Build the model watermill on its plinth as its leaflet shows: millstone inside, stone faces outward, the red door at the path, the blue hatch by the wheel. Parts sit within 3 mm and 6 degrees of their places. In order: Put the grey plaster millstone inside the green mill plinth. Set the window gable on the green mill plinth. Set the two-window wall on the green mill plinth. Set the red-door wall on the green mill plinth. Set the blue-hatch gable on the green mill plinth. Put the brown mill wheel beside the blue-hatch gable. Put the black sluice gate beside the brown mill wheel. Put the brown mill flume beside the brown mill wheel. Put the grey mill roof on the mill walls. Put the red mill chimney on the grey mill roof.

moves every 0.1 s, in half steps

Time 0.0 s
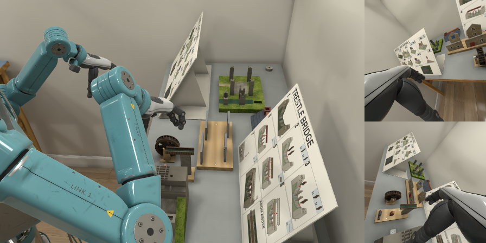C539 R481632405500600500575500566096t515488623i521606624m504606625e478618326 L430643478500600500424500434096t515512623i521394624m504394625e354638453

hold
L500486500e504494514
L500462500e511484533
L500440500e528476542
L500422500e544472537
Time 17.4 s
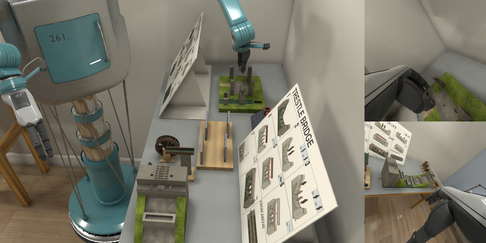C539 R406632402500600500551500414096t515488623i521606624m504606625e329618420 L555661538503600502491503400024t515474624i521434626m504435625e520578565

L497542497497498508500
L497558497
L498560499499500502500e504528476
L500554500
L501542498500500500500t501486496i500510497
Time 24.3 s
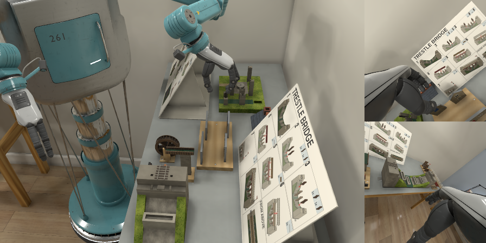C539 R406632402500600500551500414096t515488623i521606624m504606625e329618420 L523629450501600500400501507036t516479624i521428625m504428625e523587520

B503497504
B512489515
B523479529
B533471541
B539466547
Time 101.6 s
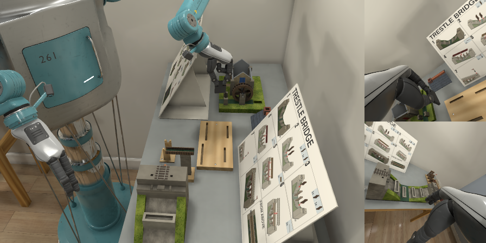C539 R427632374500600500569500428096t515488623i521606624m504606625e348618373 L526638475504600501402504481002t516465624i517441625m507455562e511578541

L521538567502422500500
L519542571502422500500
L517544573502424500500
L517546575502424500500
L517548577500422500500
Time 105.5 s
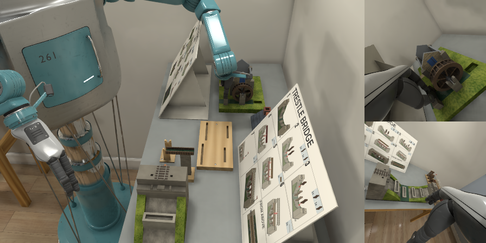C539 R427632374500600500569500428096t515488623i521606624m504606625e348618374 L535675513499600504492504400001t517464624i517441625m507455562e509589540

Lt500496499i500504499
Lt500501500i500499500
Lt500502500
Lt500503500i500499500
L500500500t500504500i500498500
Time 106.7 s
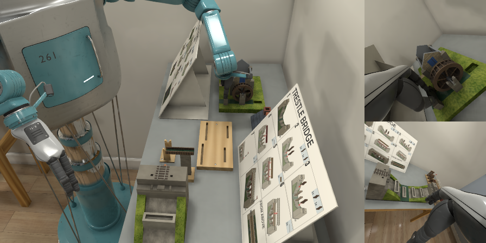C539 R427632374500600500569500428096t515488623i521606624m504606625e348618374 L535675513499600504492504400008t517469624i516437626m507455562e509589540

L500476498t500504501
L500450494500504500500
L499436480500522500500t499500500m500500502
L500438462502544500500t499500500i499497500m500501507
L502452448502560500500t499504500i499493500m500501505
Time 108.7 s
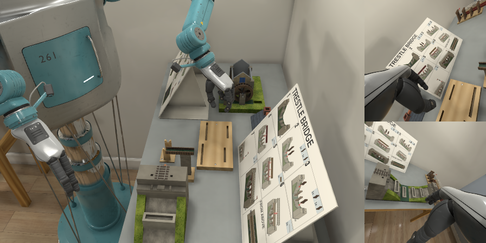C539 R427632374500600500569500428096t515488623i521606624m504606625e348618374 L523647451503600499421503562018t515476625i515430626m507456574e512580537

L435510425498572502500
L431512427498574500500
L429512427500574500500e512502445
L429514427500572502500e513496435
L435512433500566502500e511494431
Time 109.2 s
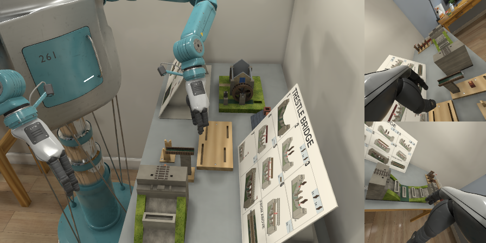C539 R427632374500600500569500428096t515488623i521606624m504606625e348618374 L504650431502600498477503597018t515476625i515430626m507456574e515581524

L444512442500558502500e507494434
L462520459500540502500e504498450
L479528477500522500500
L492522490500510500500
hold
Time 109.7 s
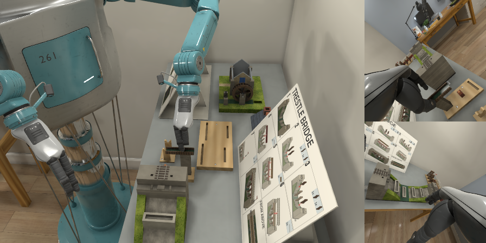C539 R427632374500600500569500428096t515488623i521606624m504606625e348618373 L495655421500600498509502600018t515476625i515430626m507456574e516582512

hold
hold
hold
L500514500498500500500
L500526500
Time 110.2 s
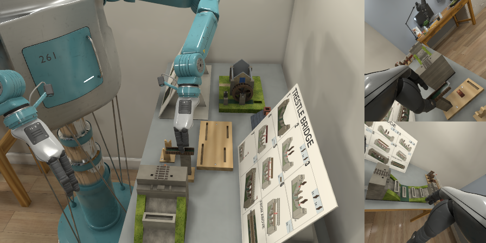C539 R427632374500600500569500428096t515488623i521606624m504606625e348618373 L495657421500600497510503599018t515476625i515430626m507456574e516583512

L500530502
L500528500t500496500i500504500
L500522500t500494500i500506500
L500514500t500494500i500506500
Lt500494500i500506500
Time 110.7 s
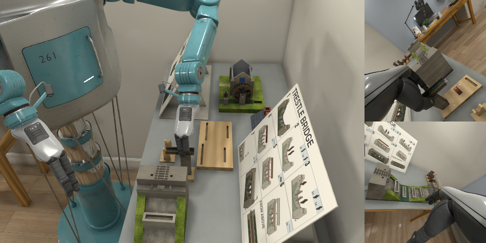C539 R427632374500600500569500428096t515488623i521606624m504606625e348618373 L495662422500600497510503599009t515470625i516436626m507456574e515586511

L500502500t500495500i500506500
Lt500499499i500503499
Lt500494498i501507498m500501499
Lt501487496i502512496m500500497
Lt501483495i502515495
Lm500500497
Lt502483495i503516495m500500497
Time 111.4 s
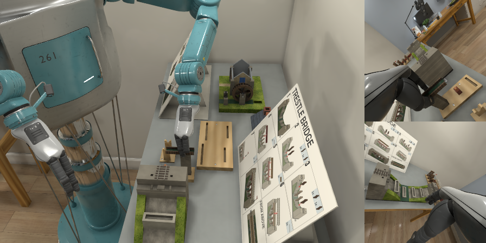C539 R427632374500600500569500428096t515488623i521606624m504606625e348618373 L495663422500600497509503599006t515468624i515439626m507456571e515586511

Lm500500497
Lm500500497
hold
L500496500i502516494m500500497
L500486500
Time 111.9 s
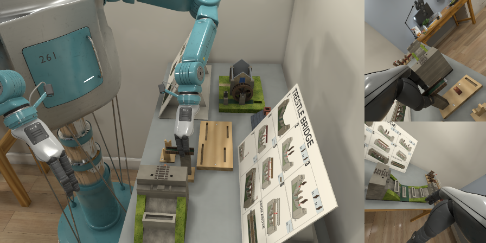C539 R427632374500600500569500428096t515488623i521606624m504606625e348618373 L495662422500600497509503599006t515468624i516439626m507456567e515586511

L500474500
L500464500m500500497
L500466500500500502500
hold
hold
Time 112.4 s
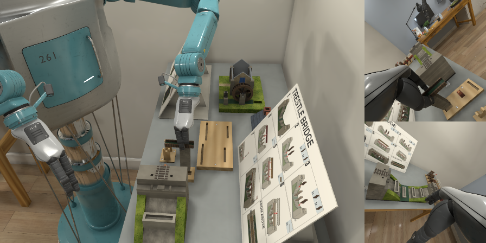C539 R427632374500600500569500428096t515488623i521606624m504606625e348618373 L495655422499600497509503600006t515468624i516439626m507456563e516583513

L500500500
hold
L502498502
L513488518
L529478537
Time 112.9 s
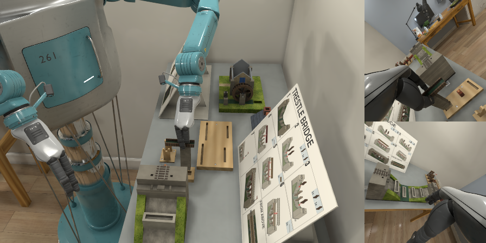C539 R427632374500600500569500428096t515488623i521606624m504606625e348618373 L496655423499600497509503600006t515468624i516439626m507456563e516582514

L551478562
L565484583e493468582
L576486597e486470593
L580484601e480474589
L580484601
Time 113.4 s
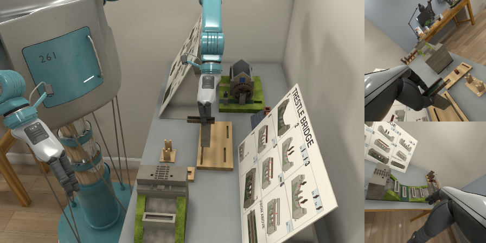C539 R427632374500600500569500428096t515488623i521606624m504606625e348618373 L514650445499600496509504600006t515468624i516439626m507456563e513574536

L580480599502500498500
L580478599
L582476599
L582474599500500500500
L580472597
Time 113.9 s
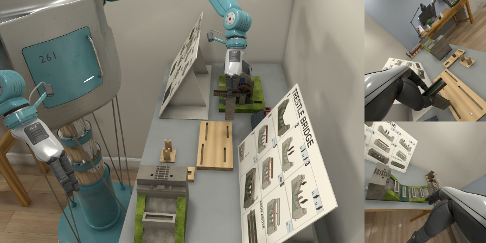C539 R427632374500600500569500428096t515488623i521606624m504606625e348618373 L536644471500600496509504600006t515468624i516439626m507456563e506572553

L578470599
L578468599502498498500
L578468599
L576474599
L572496597
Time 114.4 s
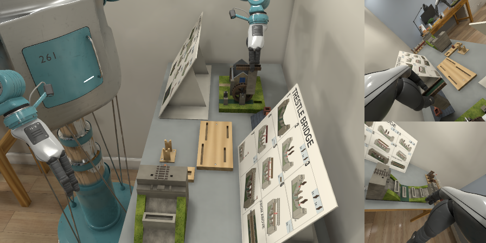C539 R427632374500600500569500428096t515488623i521606624m504606625e348618373 L554636494501600496508504600006t515468624i516439626m507456563e503571558

L566528589
L544566560
L523592529e524526455
L508586510
L504562502
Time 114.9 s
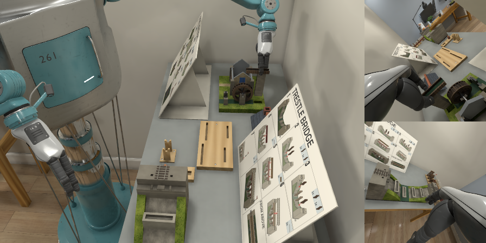C539 R427632374500600500569500428096t515488623i521606624m504606625e348618373 L567651510501600496508504600006t515468624i516439626m507456563e508577548

L498536502
hold
hold
L500500498
hold
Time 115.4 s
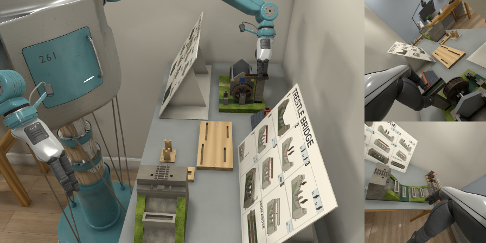C539 R427632374500600500569500428096t515488623i521606624m504606625e348618373 L567656511501600497508503600006t515468624i516439626m507456563e509579546

hold
hold
L500502500
L502504500500500498500
L502506498
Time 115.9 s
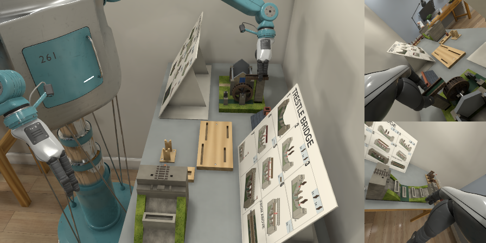C539 R427632374500600500569500428096t515488623i521606624m504606625e348618373 L567656511502600497508503600006t515468624i516439626m507456563e509579546

L500508498
L500510500
L500510502e496516500
L500508500e496514500
L500510502
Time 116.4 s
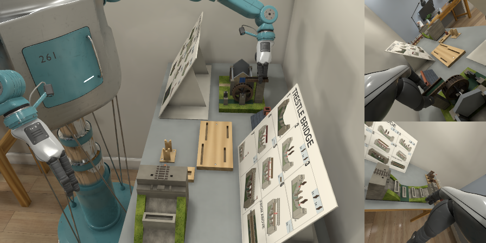C539 R427632374500600500569500428096t515488623i521606624m504606625e348618374 L567659511502600497508503600006t515468624i516439626m507456563e509581545

L500508500
L500510500
L500510500
L500510500
L500506500
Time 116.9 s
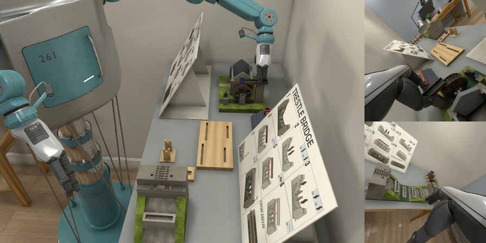C539 R427632374500600500569500428096t515488623i521606624m504606625e348618374 L567662511502600497508503600006t515468624i516439626m507456563e509583544

hold
hold
L500502500t501492498i501508498
Lt501500500i500501500e496508504
Lt500501500i500499500
Lt500501500i500499500
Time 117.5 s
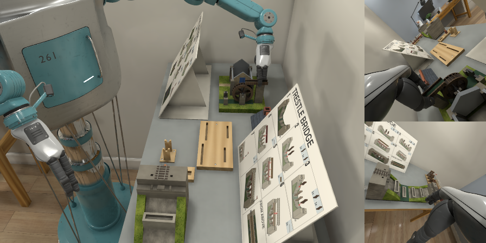C539 R427632374500600500569500428096t515488623i521606624m504606625e348618373 L567662510502600497508503600009t516470625i516437626m507456563e509584544

Lt500502500i500498500
Lt500503500i500497500
Lt500504500i500496500
Lt500502500i500498500m500500502
Lm500500506
hold
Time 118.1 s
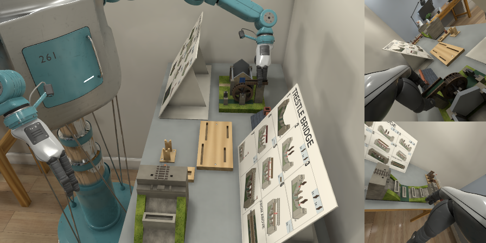C539 R427632374500600500569500428096t515488623i521606624m504606625e348618373 L567662510502600497508503600014t515474625i516434626m507456565e509584544

Lt500499500m500500503
Lm500502504
Lm499501504
Lm499501504
L500486500
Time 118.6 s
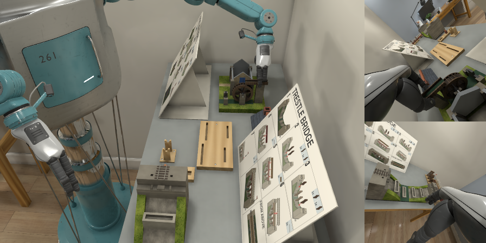C539 R427632374500600500569500428096t515488623i521606624m504606625e348618373 L567662510502600497508503600012t515473625i516434626m506457572e509584544

L500464500m500499502
L500446500
L500440500
L500454500
L500478500
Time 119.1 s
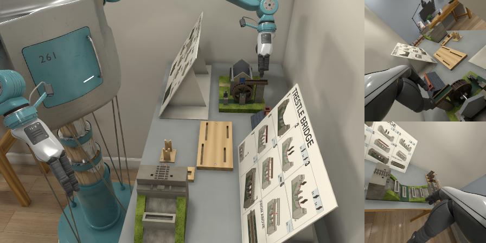C539 R427632374500600500569500428096t515488623i521606624m504606625e348618373 L567650510502600497508503600012t515473625i516434626m506457574e507578550

hold
hold
hold
Lt499504501i499494501m500500505
Lt499516502i500482502m499498520
Lt500529501i502473501m498478542
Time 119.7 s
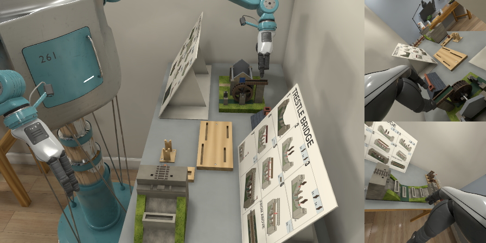C539 R427632374500600500569500428096t515488623i521606624m504606625e348618373 L567649510502600497508503600027t515482626i515422628m506457587e507578550

Lt501532498i502469497m497445545
Lt501525496i502478496m499447530
Li504488497m500462509
Lm501481500
hold
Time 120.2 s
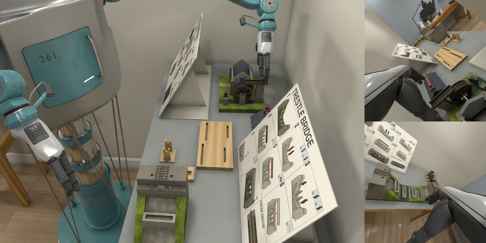C539 R427632374500600500569500428096t515488623i521606624m504606625e348618373 L567649510502600497508503600096t516512623i520395624m504397626e507578550

hold
L502502488500484500500
L503506474500466500500
L502510462498450500500
L504512458498442500500t500493502i500502501m500502500
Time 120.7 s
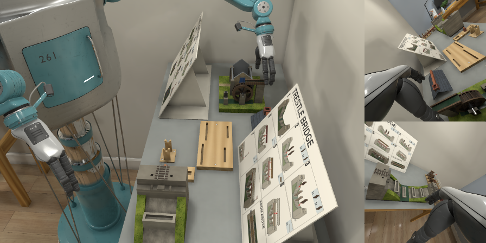C539 R427632374500600500569500428096t515488623i521606624m504606625e348618373 L567651504502600497481503598096t516512623i521395624m504394626e505576554

L504512458500444500500t500487501i500508501m500508500
L504512462500450500500t500484501i500511501m500511500
L505508466498458500500i500512500m500511500
L503508470498462500500t499490500i500511500m500512500
L503508474498466500500t499488500i500511500m500512500
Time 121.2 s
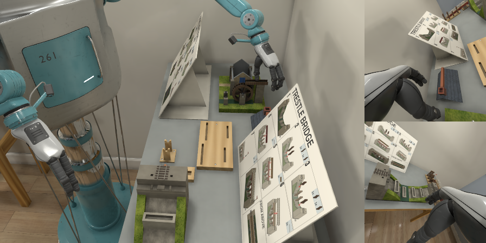C539 R427632374500600500569500428096t515488623i521606624m504606625e348618373 L568654496503600498445503584071t515495624i521410625m504408626e504575556

L501508476498470500500t500487500i500512500m500512500
L503506478500472500500t500489500i501511500m500512500
L503508480500472500500t500491500i501512500m500512500
L503508480500472500500t500491500i500512500m500512500
L501510478500472500500t500498500i500504500m500505500
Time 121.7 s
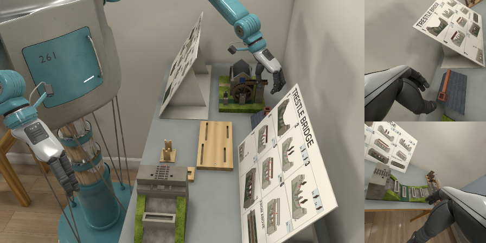C539 R427632374500600500569500428096t515488623i521606624m504606625e348618373 L569656490503600499424503565033t515477625i521430626m504428626e505576554

L503510474500468500500t500496499i500503499m500502499
L505512472498462500500t500499500i500503500m500503500
L505514466498454500500t500496500i500504500m500505500
L506518462500448500500t500499500i500501500m500501500
L506528456500444498500t501491498i500505499m500503499e524528439
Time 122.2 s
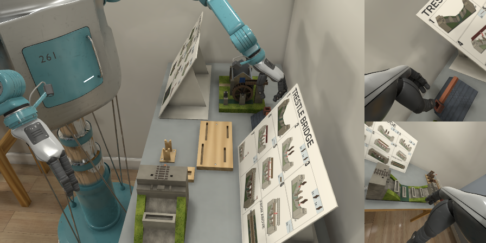C539 R427632374500600500569500428096t515488623i521606624m504606625e348618373 L570660481503600499405503531027t515474624i521433625m504432625e509581546

L506540458498446498500t500499500i500501500m500501500
L505546472498462498500t500494499i500505499m500503499
L500550488t500502501i500499501m500501501
L500532498502496500500
Lt500503501
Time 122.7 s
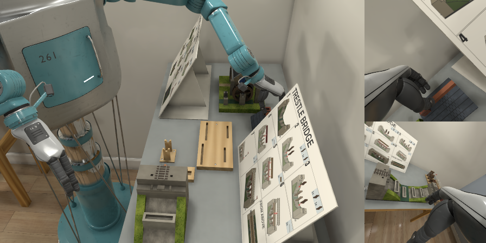C539 R427632374500600500569500428096t515488623i521606624m504606625e348618374 L571670476504600500400504508022t515471624i521434626m505434626e511588534

L500500500500500500500i500499500
hold
hold
L498514500
L498526500498502500500
L498530500
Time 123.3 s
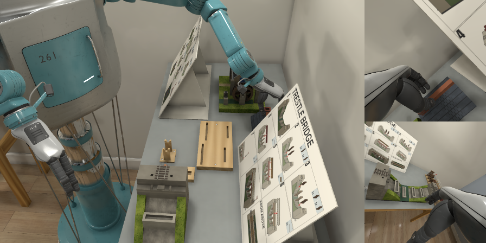C539 R427632374500600500569500428096t515488623i521606624m504606625e348618374 L570673476504600499400504509023t515472625i521434626m505434626e511589533

L500526502t500496500i500504500m500504500
L500520500t500494500i500506500m500506500
L500512500i500506500m500506500
L500506500t500495500i500506500m500506500
Lt500495500i500506500m500506500
